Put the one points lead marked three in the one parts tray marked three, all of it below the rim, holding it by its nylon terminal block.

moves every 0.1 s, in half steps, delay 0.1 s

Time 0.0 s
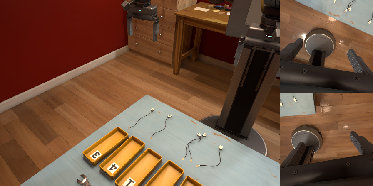C538 R501584457500600500416500554110e511491514 L588582386500600500416500554110e646482382

hold
R499500507497500500500
R499502517496500502500
R506512528490496500500
R519524536484490497489
R530536545475484495500
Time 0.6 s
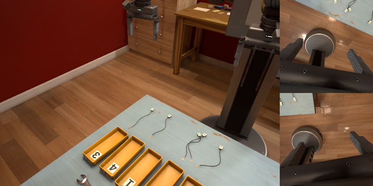C538 R503586461500600494415503552107e510496524 L588582386500600500416500554110e646482382

R535544552471480494484
R533546548473480496500e492630623
R526542534478484498491e500608591
R522536518483488499500e506578559
R524536502486488499480e505556538
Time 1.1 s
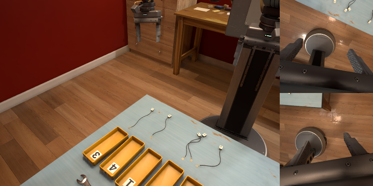C538 R509596471505596474409515538082e509521549 L588582387500600500416500554110e646482382

R532546483485484496500e496554515
R540564461484478497478e479580491
R540568442484476497500e464636465
R533556434488480498500e461682440
R527540432493484499500e468666419
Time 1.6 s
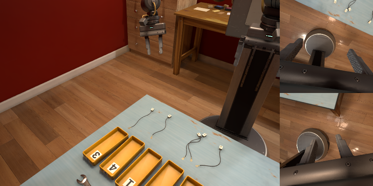C538 R518609461512593464404521520046e504546546 L588582387500600500416500554110e646482382

R528532428497486500485e473618407 L501500498
R531530422499484502500e473564400
R533526416500484503485e474536393
R534528409502482504500e476522384
R535526397503482503500e480512367 L500500500
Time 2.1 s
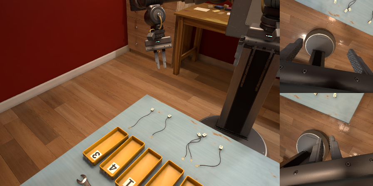C538 R524616442516592465402520507017e497564522 L588582386500600500416500554110e646482382

R540526388505480504500e486504354
R543524385506480505500e495494348
R548522384508478509500e506482339
R548518384510480510500e515464337
R550518389513480513500e527452338
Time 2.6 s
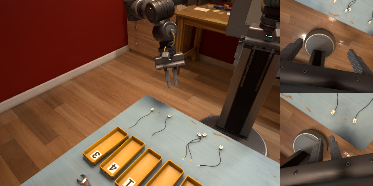C538 R533622418518595473402516493017e495563494 L588582386500600500416500554110e646482382

R551520391515480513500e541442340
R552528395517480514500e559440336
R551536400517482517500e577440338
R548542410516482518500e587448354
R544544422517484517500e593458372 Le500500500
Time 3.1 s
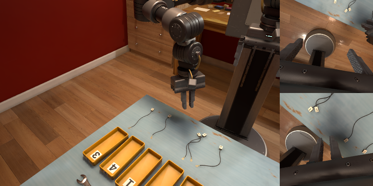C538 R545630390509599490403506477017e510548448 L588582386500600500416500554110e646482382

R535540438514486514500e586472395
R529534452511490512500e580476418
R520524467508494509500
R513514477505496507500
R507508488
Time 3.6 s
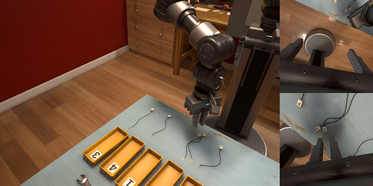C538 R551637379500600500405500470017e527544429 L588582386500600500416500554110e646482382

hold
hold
R502500501
hold
R502504501
R500512500
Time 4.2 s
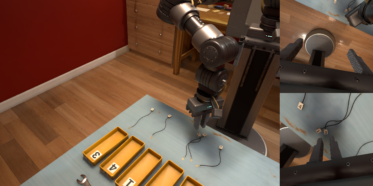C538 R552637379500600500405500469017e527544429 L588582386500600500416500554110e646482382

R497522500
R497532500
R498534499
R500528500
R500518500500498500483
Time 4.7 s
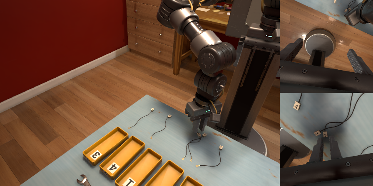C538 R551644378500600500405500469017e528549428 L588582386500600500416500554110e646482382

R500510500
hold
R500502500
hold
hold
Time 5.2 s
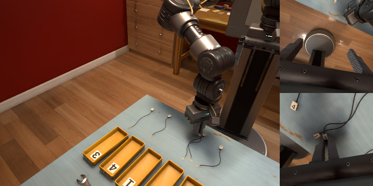C538 R551645378500600500405500469009e528550428 L588582386500600500416500554110e646482382

hold
hold
hold
R500494500
R500486500
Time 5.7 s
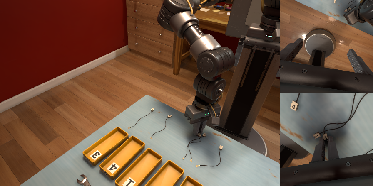C538 R551645378500600500405500469009e528550428 L588582386500600500416500554110e646482382

R500466500
R497450500
R491428498e489442507
R483416499e498420506
R468404495500502500500e495410512
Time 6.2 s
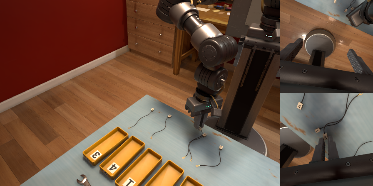C538 R550632378500600499405500469009e527539429 L588582386500600500416500554110e646482382

R458402494501504498500e494422516
R450404492501506498500e491434521
R448416491e500434516
R452432492500504500500e504444511
R462446492
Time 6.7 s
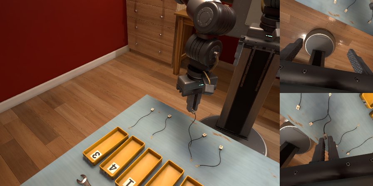C538 R539611376501600500404500472009e526522433 L588582386500600500416500554110e646482382

R475462495
R484476497500502500500
R490488500
hold
hold
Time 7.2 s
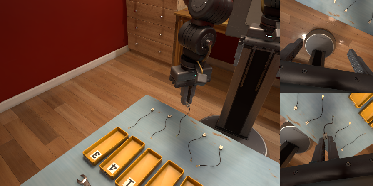C538 R535606376501600500404501473009e526519435 L588582386500600500416500554110e646482382

hold
hold
hold
hold
hold
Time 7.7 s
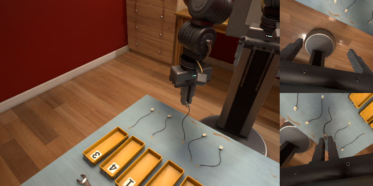C538 R535606376501600500404500473009e526519435 L588582386500600500416500554110e646482382

hold
hold
hold
hold
hold
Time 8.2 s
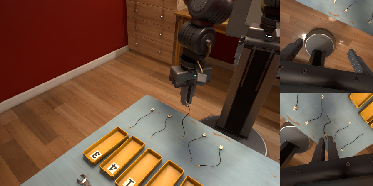C538 R535606376501600500404500473009e526519434 L588582386500600500416500554110e646482382

hold
hold
hold
R491500498499500502500
R477500497497500503500
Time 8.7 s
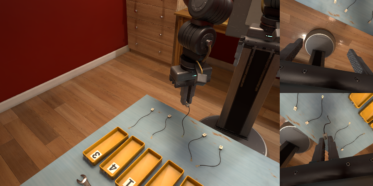C538 R535606376501600500404500473009e526519434 L588582386500600500416500554110e646482382

R452500492496502505500
R428502487492502506500
R403502482487504510500
R383502479484504513500
R371500477482506516500
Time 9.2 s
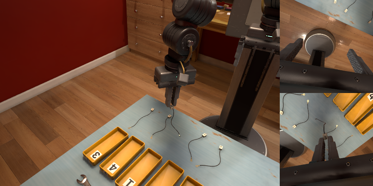C538 R517606373494600493403493475009e522521437 L588582386500600500416500554110e646482382

R367500476479506516500
R367500476478506518500e476514519
R365500475478506518500
R371500474479506516500
R378500478480504515500
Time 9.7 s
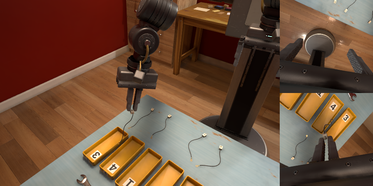C538 R485607368481596478404477483009e518525441 L588582386500600500416500554110e646482382

R392500481484504513500
R407498483487504513500e507544482
R427498484491502508500e513548475
R443500487492502506500
R461502491
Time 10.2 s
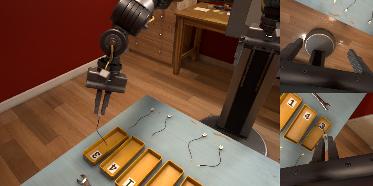C538 R464606364473591469406468487009e519535437 L588582386500600500416500554110e646482382

R477502494
R488498498499500502500
hold
R500498500
hold
